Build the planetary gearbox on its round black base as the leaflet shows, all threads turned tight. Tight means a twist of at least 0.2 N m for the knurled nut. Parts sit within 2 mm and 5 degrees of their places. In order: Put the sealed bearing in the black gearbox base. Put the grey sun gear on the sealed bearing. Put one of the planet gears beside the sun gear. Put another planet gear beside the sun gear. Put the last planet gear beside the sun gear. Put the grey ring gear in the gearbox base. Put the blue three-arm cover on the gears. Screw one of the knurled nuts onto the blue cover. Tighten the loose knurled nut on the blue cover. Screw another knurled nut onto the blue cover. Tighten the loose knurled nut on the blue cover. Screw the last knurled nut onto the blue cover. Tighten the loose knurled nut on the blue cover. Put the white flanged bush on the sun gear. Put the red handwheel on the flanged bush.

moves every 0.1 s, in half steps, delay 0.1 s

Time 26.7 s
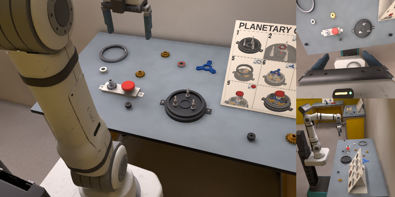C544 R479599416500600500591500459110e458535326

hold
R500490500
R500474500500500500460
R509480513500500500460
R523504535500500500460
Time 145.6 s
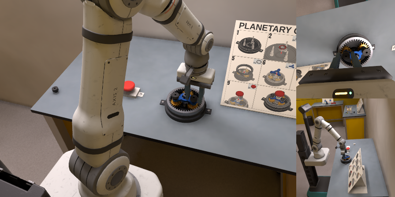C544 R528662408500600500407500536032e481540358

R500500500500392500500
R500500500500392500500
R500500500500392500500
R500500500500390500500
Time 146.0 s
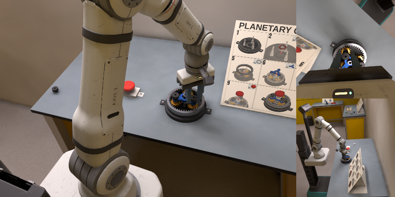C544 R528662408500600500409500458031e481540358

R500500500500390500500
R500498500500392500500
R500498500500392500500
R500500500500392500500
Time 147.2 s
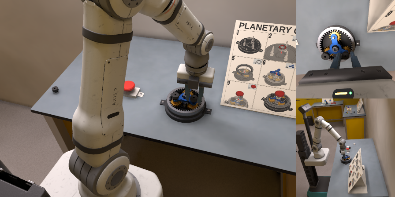C544 R528662408499600500598501478031e481540358

R499500498499392498500
R499498498500392500500
R500498500500392500500
R500500500500392500500
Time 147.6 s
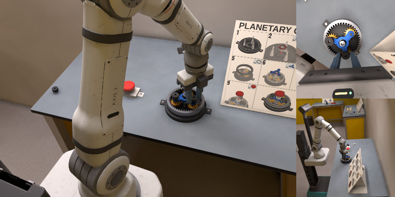C544 R527662408500600500583500556031e481540358

R500500500500392500500
R500500500500392500500
R500500500500390500500
R500500500500390500500
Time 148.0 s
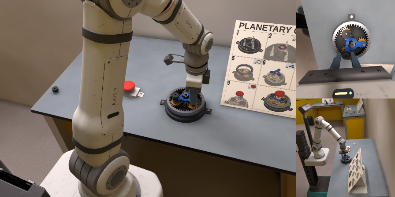C544 R527662408500600500515500599031e481540358

R500500500500398500482
R500500500500432500500
R500500500500476500500
R500500500501536502500
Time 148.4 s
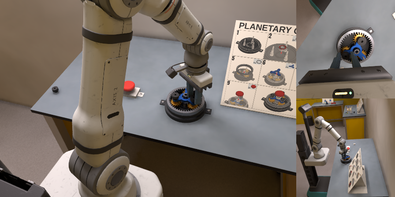C544 R527662408500600499447500585028e481540358

R502500499501584502500
R502500499500604500500
R502498499500610500500
R502498499500610500500
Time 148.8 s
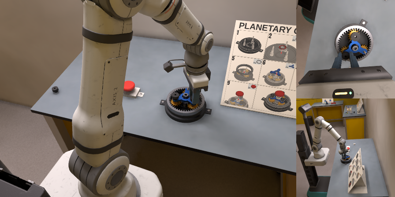C544 R527662408500600500493500600024e481540358

R502498499500608500500
R502498499500608500500
R502498499500608500500
R502498499500610500500
